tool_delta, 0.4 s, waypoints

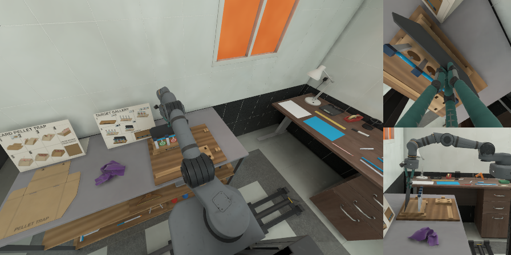R -175 735 717, -2 100 9, -35 -9 93, 7. Base. Camera 919, 0 73 68, 100 0 0

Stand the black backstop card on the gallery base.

R500499506500502500493 B500501500
